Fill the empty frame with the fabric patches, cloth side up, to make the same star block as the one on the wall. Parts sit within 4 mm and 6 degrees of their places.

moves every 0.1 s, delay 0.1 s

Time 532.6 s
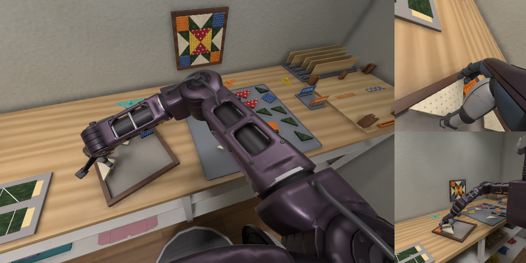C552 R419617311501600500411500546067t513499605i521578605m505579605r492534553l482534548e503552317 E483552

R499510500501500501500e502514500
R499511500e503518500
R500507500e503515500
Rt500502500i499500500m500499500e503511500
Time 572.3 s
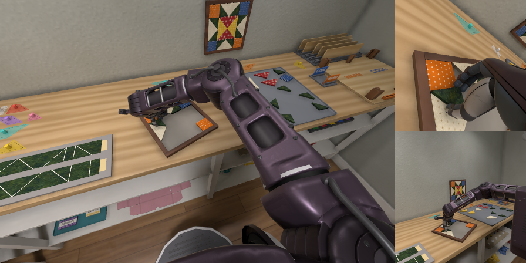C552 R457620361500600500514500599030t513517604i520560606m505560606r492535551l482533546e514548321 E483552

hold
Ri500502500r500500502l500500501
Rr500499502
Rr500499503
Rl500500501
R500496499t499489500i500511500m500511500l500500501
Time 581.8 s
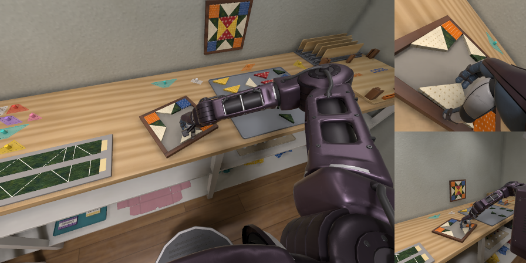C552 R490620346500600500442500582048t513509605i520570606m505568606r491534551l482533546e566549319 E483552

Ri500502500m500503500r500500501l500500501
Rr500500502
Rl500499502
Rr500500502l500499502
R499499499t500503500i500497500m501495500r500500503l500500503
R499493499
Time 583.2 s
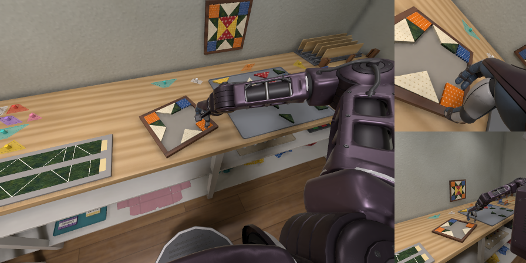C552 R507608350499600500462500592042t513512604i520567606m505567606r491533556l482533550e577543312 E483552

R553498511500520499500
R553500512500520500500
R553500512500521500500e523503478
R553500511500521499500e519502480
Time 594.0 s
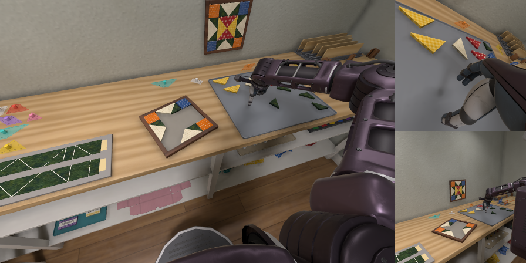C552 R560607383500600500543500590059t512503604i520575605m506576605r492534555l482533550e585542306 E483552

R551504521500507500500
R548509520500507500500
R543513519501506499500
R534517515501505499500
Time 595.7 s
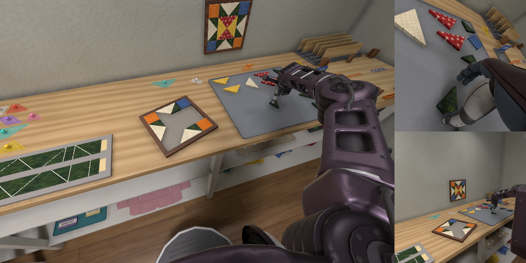C552 R592619397500600500556500583059t512503604i520575605m506576605r492534555l482533550e577554312 E483552

R499507499
R499504499
R499501499t500506500i500494500m500489500
R499500498
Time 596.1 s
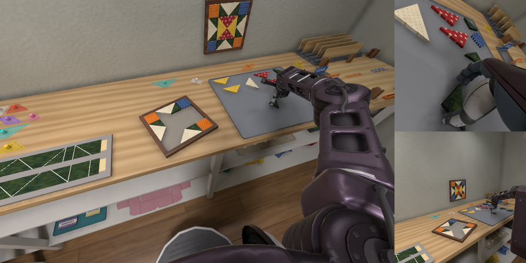C552 R592622397500600500556500583059t512503604i520575605m506575605r492534555l482533550e576557313 E483552

R499500498m500495500
Rt500505500i500495500m500497500
Rt500505500i500495500
hold
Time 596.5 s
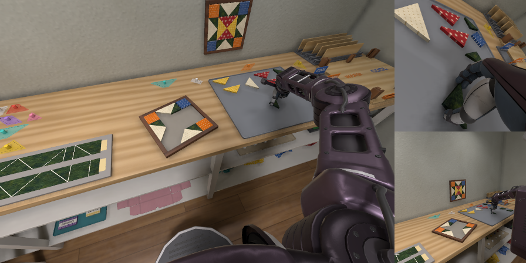C552 R592622397500600500556500583045t512509604i520568605m506567605r492534555l482533550e576557313 E483552

R499493499t500503500i499500500
R499482499m500498499r500500499l500500499e503487500
R500480498t500503500i499500500m500497499r500500498l500500498e504485500
R499487498i500499500e503493498
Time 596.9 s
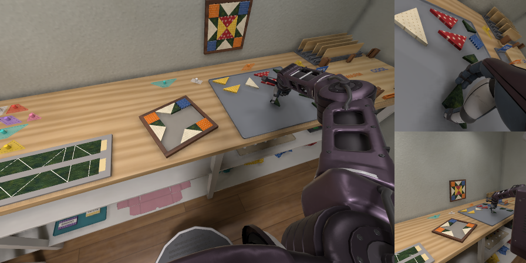C552 R592618397500600501556500583044t512510604i520567605m505567605r492534555l482533549e577554312 E483552

R500496498499500499500
hold
hold
R492488498500498500500
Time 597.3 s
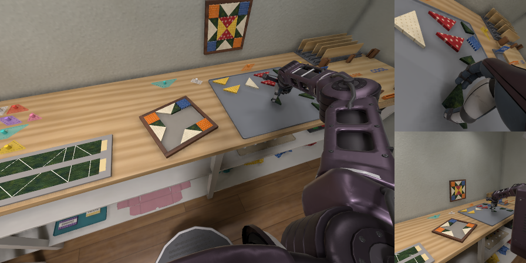C552 R592617397501600500556500583043t512510605i520567605m505566605r492534553l482533548e577553312 E483552

R484478496500495500500
R473476493501492500500
R463481492500489500500
R453486491500486501500
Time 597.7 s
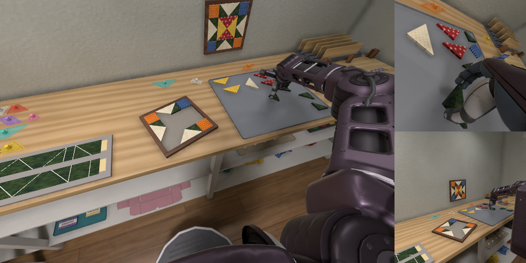C552 R584610395501600500549499587043t512510605i520567605m505566605r492534553l482533548e581549310 E483552

R448491490500484501500e503490498
R445496488500483500500e500490499
R444498488500483500500
R443499489500483500500
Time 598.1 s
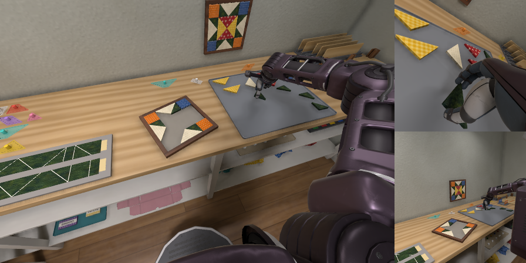C552 R563607391501600500528499596043t512510605i520567605m505566605r492534553l482533548e583544309 E483552

R445499489500483501500
R445500489499483500500
R444499489499483500500e485495509
R445500489500483500500
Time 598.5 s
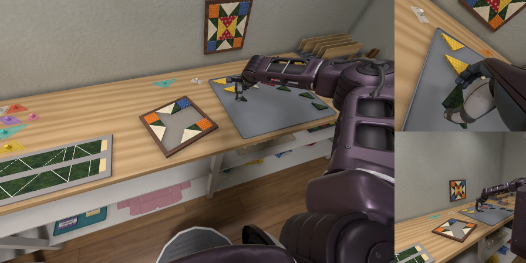C552 R541607387501600500505500600043t512510605i520567605m505566605r492534553l482533548e579543311 E483552

R444499489500483501500
R445499489500483501500
R445499489500483501500e478498511
R444500488500483500500e474497512
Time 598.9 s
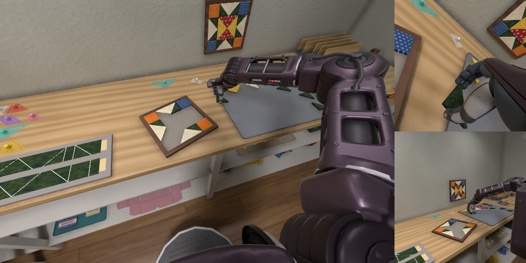C552 R519607383500600500481500598043t512510605i520567605m505566605r492534553l482533548e572542315 E483552

R445499489500484500500e473498511
R445499489500483500500e471501511
R445499489500483500500e469501510
R445499489500483500500e467501509
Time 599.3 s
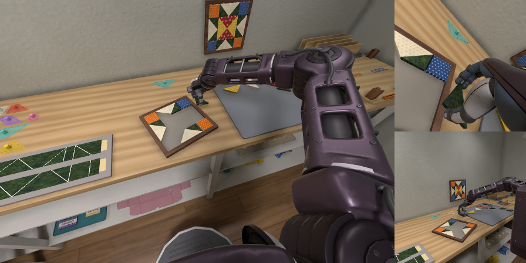C552 R496607379501600500458500591043t512510605i520567605m505566605r492534553l482533548e560541320 E483552

R445500488500484500500e465502508
R445502488500483501500
R446506489500483501500
R450510490500485501500
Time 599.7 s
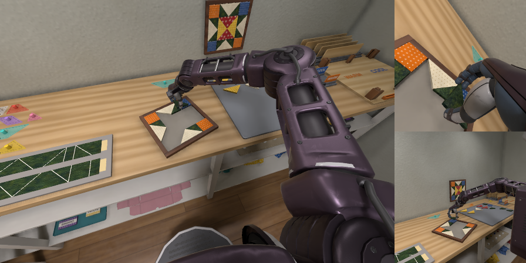C552 R474608375500600500438500578043t512510605i520567605m505566605r492534553l482533548e546543324 E483552

R457514491501487500500
R468517493501490500500
R479518495500494500500
R490512497500497500500
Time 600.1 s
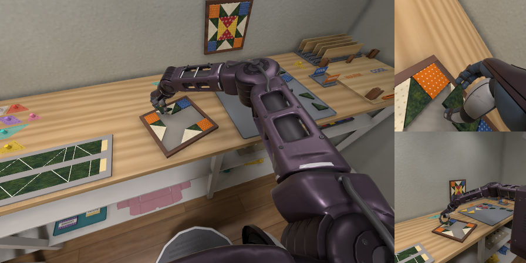C552 R459614372500600500425500567043t512510605i520567605m505566605r492534553l482533548e533549324 E483552

R496505499
R499500499
hold
hold
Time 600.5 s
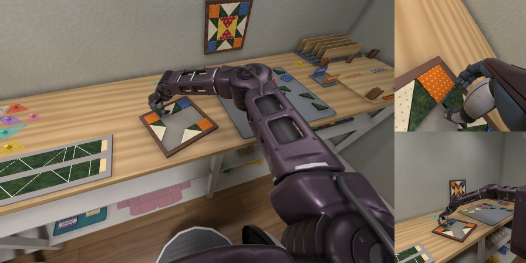C552 R457616371500600500424500565043t512510605i520567605m505566605r492534553l482533548e530552324 E483552

R500505500500501501500
R501510500500502501500e498503500
R501511500
R500506500m500498500r500500499
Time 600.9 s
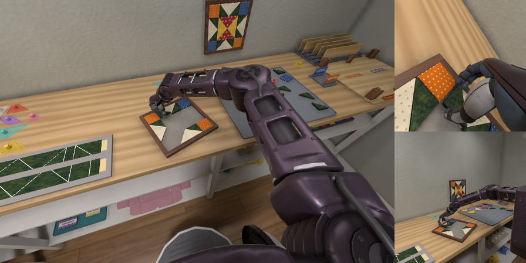C552 R457619372500600500425500566043t512510605i520567605m505566605r492534553l482533548e530553324 E483552

R499503499t500501500m500499500r500500499
R499500499t500499500i500501500m500501500r500500501
Rt500496500i500504500m500503500r500500501
Rt500496500m500504500
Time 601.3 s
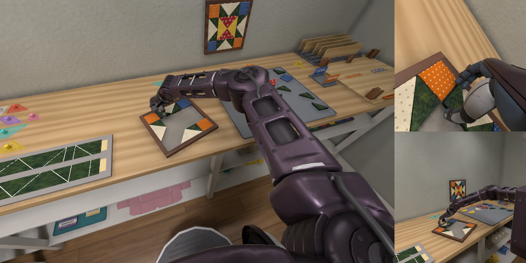C552 R457620372500600500425500567045t512510605i520567605m505567605r492534553l482533548e529554324 E483552

Rt500497500
Rt500499500i500502500m500503500r500500501l500500501
hold
Rl500500501
Rr500500501l500500501
R500497498503500503500
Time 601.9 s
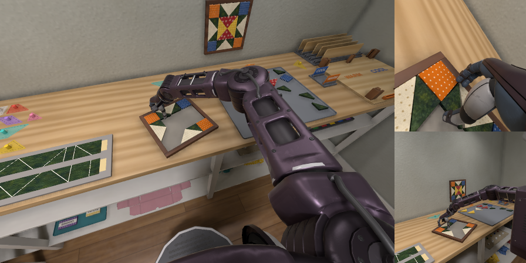C552 R457620372500600500425500567052t512507605i520571605m505571605r492534554l482533549e529554324 E483552

R501494497508500508500
R502495496509500509500
R501501497
R498505499501500502500
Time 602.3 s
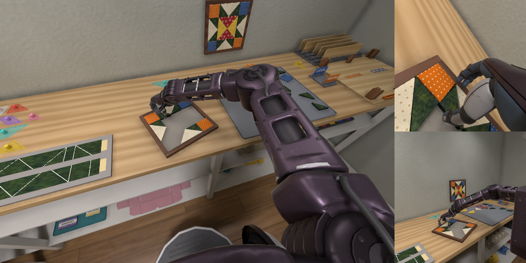C552 R457619372491599509426487566052t512507605i520571605m505572605r492534555l482533550e534553324 E483552

R496503503
R496501503
R498500502
hold
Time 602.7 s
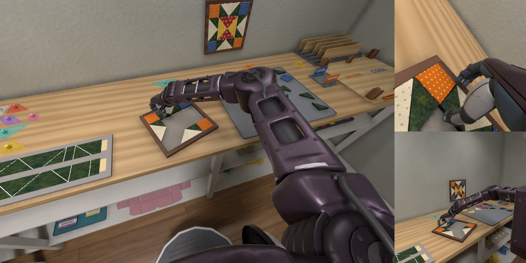C552 R456620373490599509426486566052t512507605i520571605m505572605r492534555l482533550e533554324 E483552

hold
hold
R499493500496500494500t500497500i500503500m500503500
R500486501492500490500
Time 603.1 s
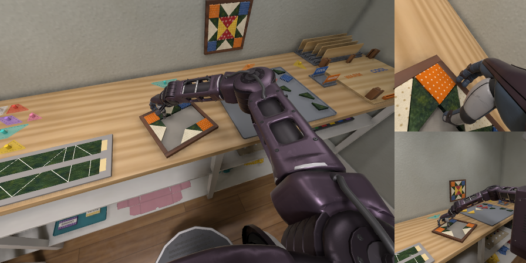C552 R456620373490599508426487566052t512507605i520571605m505572605r492534555l482533550e533555324 E483552

R504479499493498492500m500503500
R512478497496496497500
R526479498499494499500
R536483499500491500500e536487499
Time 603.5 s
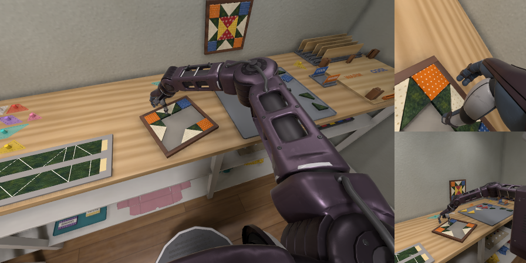C552 R460612373499600500423499564058t512504605i520574605m505575605r492534555l482533550e532549324 E483552

R546488499500489500500
R552493498500488500500
R554497497500487500500
R554499497500486500500
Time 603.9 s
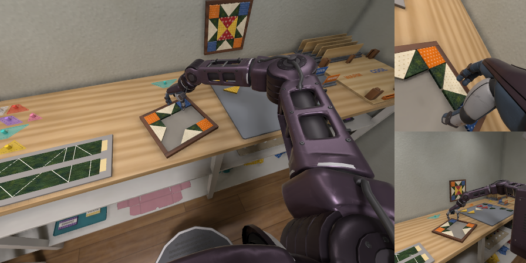C552 R479609373499600501414499552058t512504605i520574605m505575605r492534555l482533550e549547323 E483552

R553499498500486499500
R554500498500487499500
R554500498500487500500
R554500498500487500500e529506485
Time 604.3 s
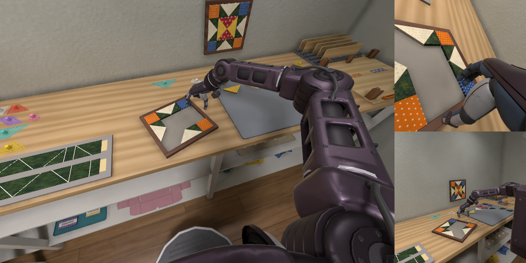C552 R501609372499600501406499535058t512504605i520574605m505575605r492534555l482533550e566552318 E483552

R554501498500486499500e522504489
R553503498500486499500e519505488
R549505498500488500500e514507492
R543506498500490500500
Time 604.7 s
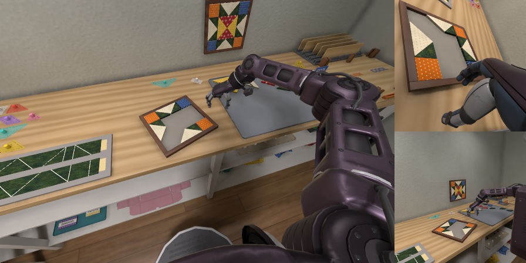C552 R524609372499600501401499516058t512504605i520574605m505575605r492534555l482533550e576554313 E483552

R531509498500492499500
R520510499500494499500
R509507499
hold
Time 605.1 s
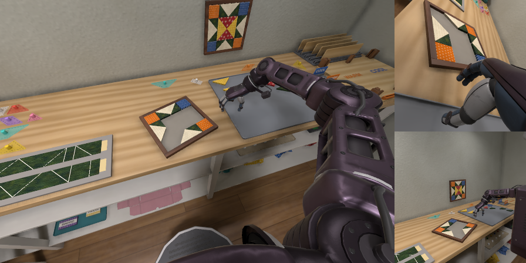C552 R535613372499600500400499506058t512504605i520574605m505575605r492534555l482533550e579557311 E483552

hold
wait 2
B500499500
B501494503
B504484508
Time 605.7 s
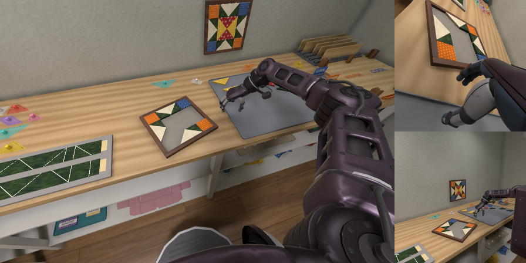C552 R535614372499600500400499506058t512504605i520574605m505575605r492534555l482533550e579557311 E483552

B506472514
B508462518
B510455522
B511450525
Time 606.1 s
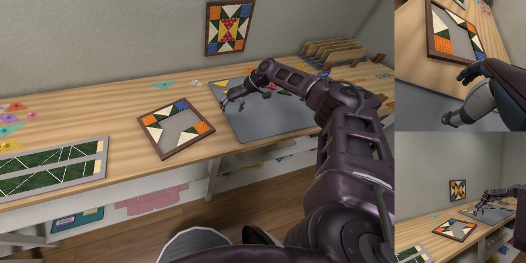C552 R536614372499600500400499506058t512504605i520574605m505575605r492534555l482533550e579557311 E483552

B512447526
B512448526
B511449525
B510454523
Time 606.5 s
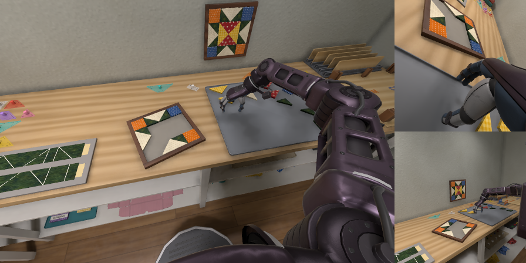C552 R535614372499600500400499506058t512504605i520574605m505575605r492534555l482533550e578557311 E483552

B508463518
B506473514
B504483509
B501492504
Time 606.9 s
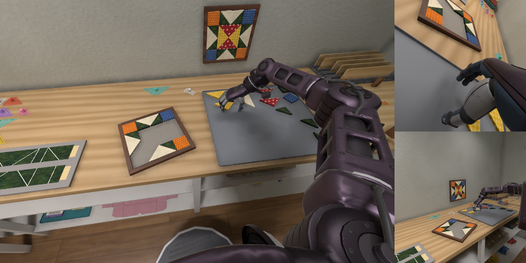C552 R535614371499600500400499506058t512504605i520574605m505575605r492534555l482533550e578557311 E483552

B500493503
B500485507
B501473513
B501462518
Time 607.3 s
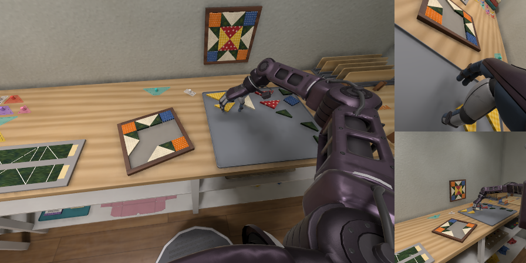C551 R536613372500600501400500506058t512504605i520574605m505575605r492534555l482533550e580557312 E483552

B502455522
B502450524
B502447525
B502447526
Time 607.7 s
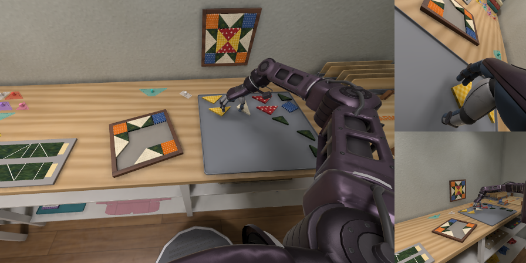C552 R536614372499600500400499506058t512504605i520574605m505575605r492534555l482533550e579557311 E483552

B503449525
B502454523
B501460519
B501469515
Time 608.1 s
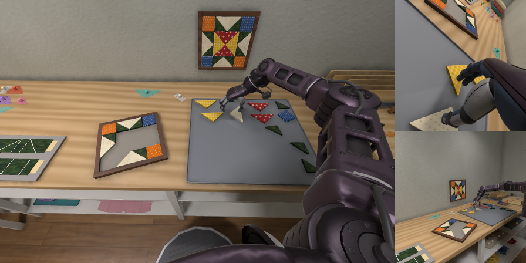C552 R535614372499600500400499506058t512504605i520574605m505575605r492534555l482533550e578557311 E483552

B501479511
B500490505
hold
hold
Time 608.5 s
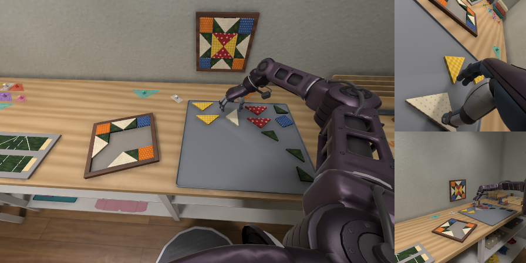C552 R535614371499600500400499506058t512504605i520574605m505575605r492534555l482533550e578557311 E483552

hold
hold
R505507499
R508513498500501499500
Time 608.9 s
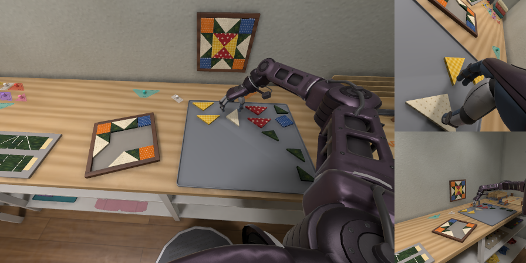C552 R535614372499600500400499506058t512504605i520574605m505575605r492534555l482533550e579557311 E483552

R508516497
R505515498
R502513498
R500510499
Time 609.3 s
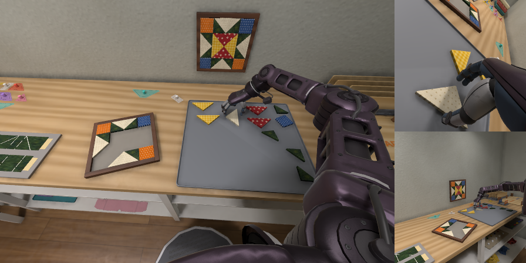C552 R538620371500600500400500507058t512504605i520574605m505575605r492534555l482533550e579560311 E483552

R499506499
R499502499t500505500i500495500m500495500
R499501499
Ri500495500m500495500
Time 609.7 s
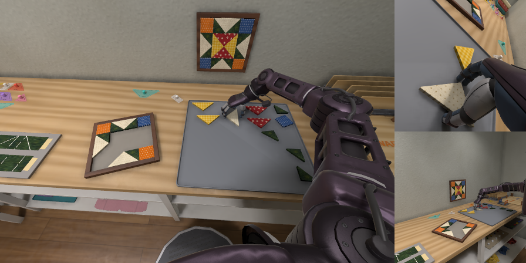C552 R538623371500600500400500507057t512504605i520574605m505574605r492534555l482533550e578562311 E483552

Rt500504500i500495500m500495500
Rt500504500i500497500
Rm500498500
R500498499t501504500r500500498l501500498
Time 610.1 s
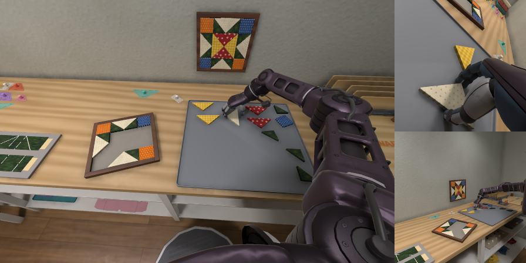C552 R538623371500600500400500507046t512509605i520568605m505568605r492534555l482533550e578562311 E483552

R500489499t501505500i499498500m500498500
R499480499r500500497
R499482499i499497500l500500498
hold
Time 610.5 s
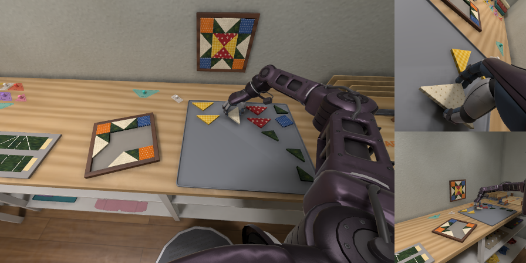C552 R538618371500600500400500507046t513510605i520568605m505568606r492534553l482533548e579560310 E483552

hold
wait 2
Rt499505499m500498499r500501499l500501500
R498499498
hold
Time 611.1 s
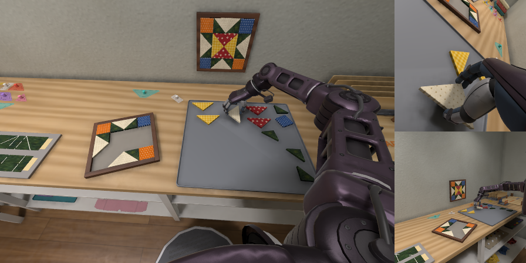C552 R539617371500600500400500507045t513510605i520568606m505568606r492534552l482533546e579559310 E483552

hold
hold
R493489497500499500500
R485479494
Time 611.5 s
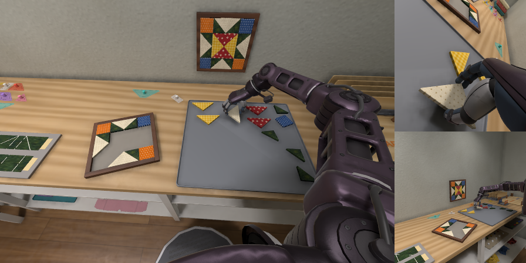C552 R538617371500600500400500507045t512510604i520568606m505568605r492535551l482534546e580559310 E483552

R473477491500497500500e500487501
R462481488500496500500e494489506
R452487486500495500500e490493507
R447492484500495501500e485496511
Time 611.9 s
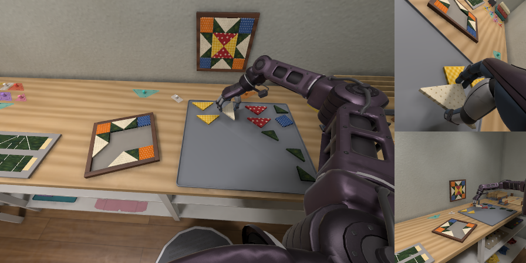C552 R528610368500600500400500503045t512510604i520568606m505568605r492535551l482534546e579555311 E483552

R444496483500494500500
R443497483500494500500
R443499483500494500500
R443500482500494501500
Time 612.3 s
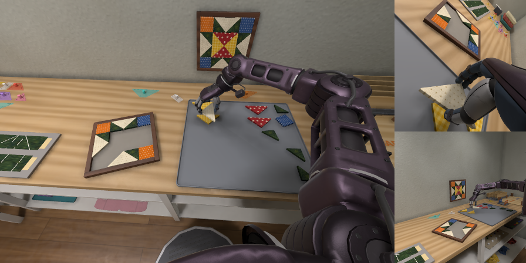C552 R507607362500600500400500496045t512510604i520568606m505568605r492535551l482534546e572553316 E483552

R444500483500494501500e466498514
R444500483500494500500t501505500
R444499483500494500500
R444500482500494500500
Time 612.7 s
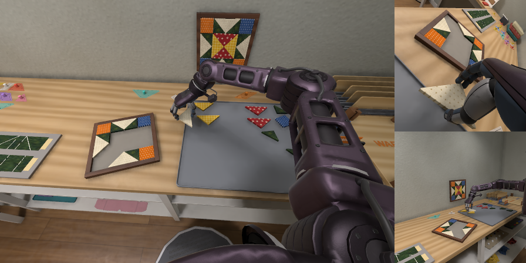C552 R483608355500600500401500487045t512510604i520568606m505568605r492535551l482534546e558554321 E483552

R444502483500494501500e457502507
R445506483501495501500
R449510485501495500500
R456513486500495500500
